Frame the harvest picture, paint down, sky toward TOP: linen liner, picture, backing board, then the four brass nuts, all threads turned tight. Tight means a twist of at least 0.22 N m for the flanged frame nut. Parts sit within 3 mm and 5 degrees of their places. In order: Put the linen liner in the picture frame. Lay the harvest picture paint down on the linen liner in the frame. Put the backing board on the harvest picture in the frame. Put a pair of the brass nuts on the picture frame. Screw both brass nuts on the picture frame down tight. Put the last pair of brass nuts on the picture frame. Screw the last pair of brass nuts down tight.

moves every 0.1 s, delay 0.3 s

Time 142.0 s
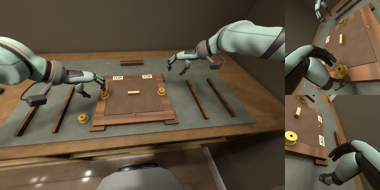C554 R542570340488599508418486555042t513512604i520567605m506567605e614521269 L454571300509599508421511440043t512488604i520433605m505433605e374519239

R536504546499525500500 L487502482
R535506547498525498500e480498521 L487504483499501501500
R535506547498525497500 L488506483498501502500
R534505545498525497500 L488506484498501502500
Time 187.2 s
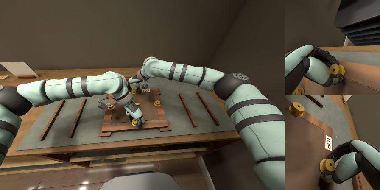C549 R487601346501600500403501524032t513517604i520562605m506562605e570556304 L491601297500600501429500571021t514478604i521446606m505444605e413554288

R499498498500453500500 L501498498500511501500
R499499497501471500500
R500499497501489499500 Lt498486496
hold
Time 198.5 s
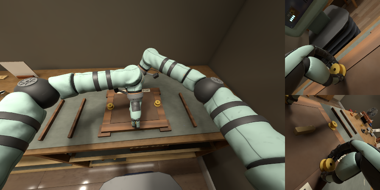C549 R487601346500600500412500453032t512517604i520562605m506562605e553558304 L491601296501600500482500598021t515478605i520445605m505445605e424551291

hold
R501498498500500499500
hold
hold
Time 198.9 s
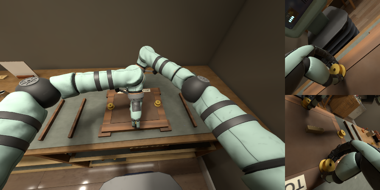C549 R487601346500600500424500435032t512517604i520562605m506562605e545556303 L492601296500600500483500599021t513478605i520445605m505445605e425551292

R501498497501501500500t500504500i500497500m500496500 Lt500490498i499505499m500503499
R501498497500502500500t500505500i500496500m500495500 L500499498500498500500t500498500i500501500m500501500
R501498497500503500500t500505500i500496500 L500499498500497500500t500501500i500499500m500499500
R500498497500505500500t500504500i500496500m500495500 L500498499500495500500t500501500i500498500m500498500
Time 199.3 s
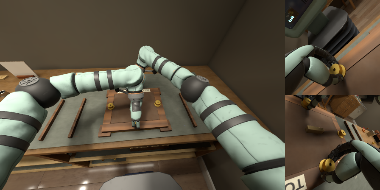C549 R487601346500600500424501435032t512517604i520562605m506562605e545556303 L492601296500600500483500599021t513478605i520445605m505445605e425551292

R501499498500509500500t500499500i500496500m500495500 L500499499500491500500t500501500i500498500m500498500
R501499498500515500500i500496500m499500500 L500499499500485500500t500502500i500497500m500497500
R501499499500530500500t501502499i500501500m500499499e535511499 L500499499500468501500t500505500i500495500m500495500
R501499499500544500500t501508498i500499499m500497498 L500499499500451501500t500504500
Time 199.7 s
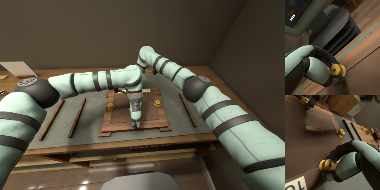C549 R487601346501600500420501440024t512520605i520557605m506557606e548557304 L492601296500600500477500597025t513480605i521443606m505443605e423552291

R501498499501551501500t501513497i499496499m500494498 L500499499501443500500t500502500
R501498499501552501500t501514497i499493498m499492497 L499499499501441499500e460491482
R501498498500552501500m499492497 L499498499501441499500
R500498499500552501500 L500498499500442499500
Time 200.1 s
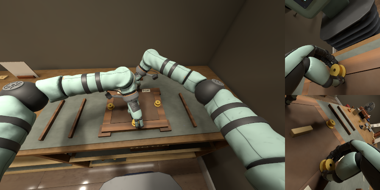C549 R487601346502600500401502487023t512522604i520557605m506557605e566559303 L492602297499600500428499570033t513484605i521438606m505439605e409553286

R500498499500549501500t502511497m500492497 L500498499500445499500i499500500e488482492
R501498499501547501500 L500499498500448500500
R501498499501547500500 L501499498500448500500e507506505
R501498499500549500500 L501498499501445499500
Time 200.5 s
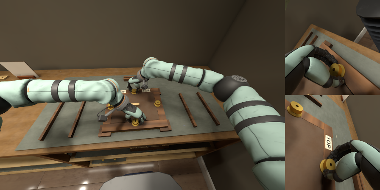C549 R487601346501600500415501553021t511523604i520556605m505556605e573553303 L492602297499600500400499500034t513484605i521438606m505438605e400545282

R501498499500551500500 L501497500501443499500
R501498499501552500500 L501497500501442500500
R501498499501552499500 L501498500501441501500
R502498499500552499500 L501499499501441502500
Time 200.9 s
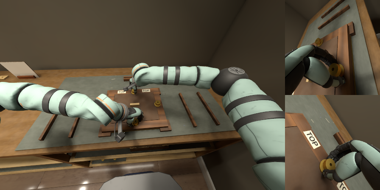C549 R487601346500600499480501598021t512523604i520556605m505556605e562546305 L492602297500600499439499421034t513484605i520438606m505438605e406544285

R502498499500552500500 L501498499501456502500
R501498498500552500500e447491488 L501497499501480502500
R500498498501539499500e457490487 L500498499
R500497499501518499500t501513497m500495499
